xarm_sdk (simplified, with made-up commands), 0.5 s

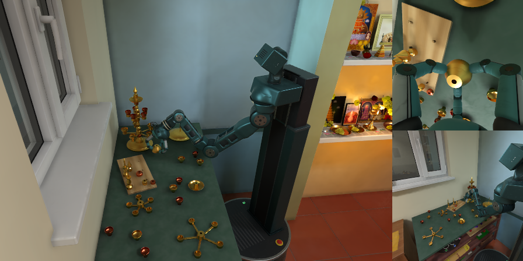R 541 -301 86, 26 -5 -96, -93 25 -27, 47, tips 0 -31 138, 28 16 138, -28 16 138. Base. Camera 980 967 1019, -41 -75 -51, -89 46 3
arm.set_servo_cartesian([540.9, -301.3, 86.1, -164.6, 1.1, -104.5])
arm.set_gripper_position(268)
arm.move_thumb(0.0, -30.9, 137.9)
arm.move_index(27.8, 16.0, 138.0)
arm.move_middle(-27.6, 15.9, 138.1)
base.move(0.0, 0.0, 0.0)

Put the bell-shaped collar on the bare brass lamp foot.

arm.set_servo_cartesian([427.1, -329.6, 122.4, -165.3, 1.1, -111.6])
arm.set_gripper_position(181)
arm.move_thumb(0.0, -15.3, 129.4)
arm.move_index(4.8, 3.0, 123.5)
arm.move_middle(-5.1, 3.4, 123.6)
